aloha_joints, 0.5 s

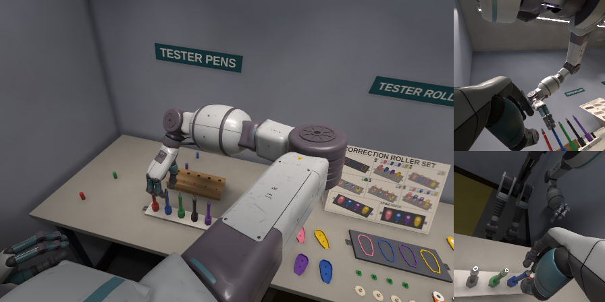R joints 117 31 -105 101 124 -76 -93, 576 -12 991, 10 -3 -99, -90 42 -10, 22, tips 21 36 154, 34 79 155, 9 79 155. L joints -36 9 16 137 147 -50 -123, 293 177 967, 78 -57 -26, -21 15 -97, 30, tips 22 -33 154, 30 -83 155, 6 -84 154. Torso joints 488. Base. Camera 74 -304 1598, 79 13 -60, 23 -97 8
[-0.620, 0.158, 0.277, 2.393, 2.561, -0.866, -2.147, 0.25, 0.022, -0.033, 0.154, 0.030, -0.083, 0.155, 0.006, -0.084, 0.154, 2.039, 0.536, -1.830, 1.768, 2.161, -1.323, -1.622, 0.19, 0.021, 0.036, 0.154, 0.034, 0.079, 0.155, 0.009, 0.079, 0.155, 0.488, 0.000, 0.000, 0.000]

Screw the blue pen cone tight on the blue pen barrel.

[-0.621, 0.159, 0.277, 2.393, 2.560, -0.866, -2.147, 0.25, 0.022, -0.033, 0.154, 0.030, -0.083, 0.154, 0.006, -0.083, 0.154, 2.052, 0.362, -1.856, 1.748, 1.977, -1.717, -2.421, 0.13, 0.021, 0.041, 0.154, 0.034, 0.075, 0.155, 0.009, 0.075, 0.155, 0.488, 0.000, 0.000, 0.000]
